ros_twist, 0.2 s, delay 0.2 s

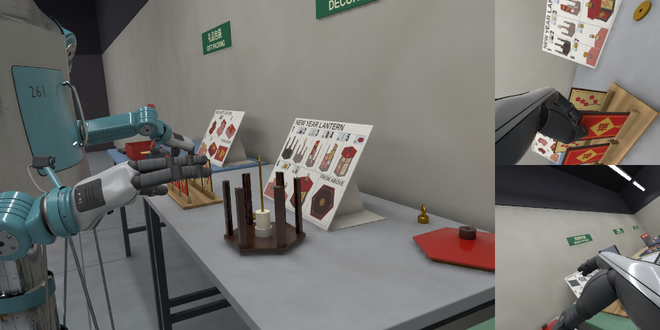R 380 -224 265, 78 61 -13, 60 -68 43, 96, tips 15 -12 123, 21 106 124, 4 106 125. L 277 560 142, -14 53 -84, -92 -38 -9, 1, tips 15 -37 125, 21 -53 126, 4 -54 126. Base. Camera 465 -773 385, 2 98 -19, 100 -4 -7

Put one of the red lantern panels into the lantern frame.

right_twist: {linear: {x: 0.000, y: 0.000, z: 0.000}, angular: {x: 0.00, y: 0.00, z: 0.00}}
right_gripper: {position: 0.096}
right_thumb: {thumb_x: 0.000, thumb_y: 0.000, thumb_z: 0.000}
right_index: {index_x: 0.000, index_y: 0.000, index_z: 0.000}
right_middle: {middle_x: 0.000, middle_y: 0.000, middle_z: 0.000}
left_twist: {linear: {x: 0.000, y: 0.000, z: 0.036}, angular: {x: 0.00, y: 0.00, z: 0.00}}
left_gripper: {position: 0.000}
left_thumb: {thumb_x: 0.000, thumb_y: 0.000, thumb_z: 0.000}
left_index: {index_x: 0.000, index_y: 0.000, index_z: 0.000}
left_middle: {middle_x: 0.000, middle_y: 0.000, middle_z: 0.000}
cmd_vel: {linear: {x: 0.000, y: 0.000}, angular: {z: 0.00}}
